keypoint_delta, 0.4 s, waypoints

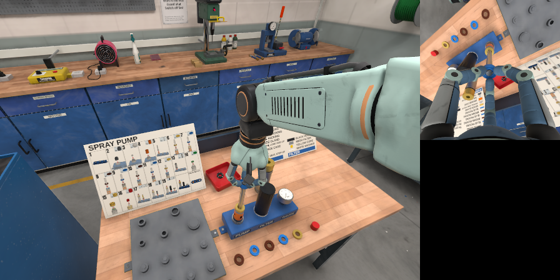R 98 425 345, 0 100 1, -76 -1 65, 18, tips 0 -16 145, 14 8 145, -16 9 145. Base. Camera 670, 0 62 78, 100 0 0

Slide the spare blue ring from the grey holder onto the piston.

R500546500489500509511500490t500507497i490495495m510495495 B500500500
